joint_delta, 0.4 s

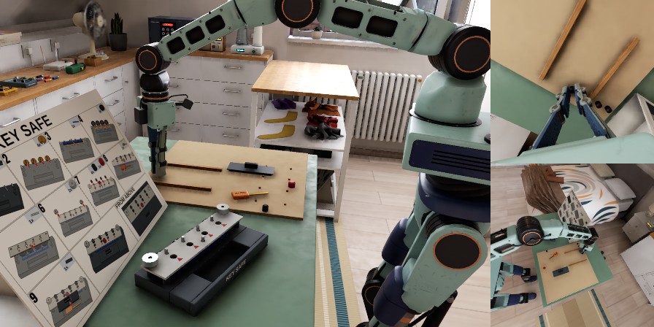R joints -20 72 -12 48 13 61 129, 682 172 34, 0 0 -100, -87 50 -1, 13. Torso joints 438. Base. Camera 120 995 476, 33 -86 -40, -92 -38 5

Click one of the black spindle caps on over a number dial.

R497473498515499512500493
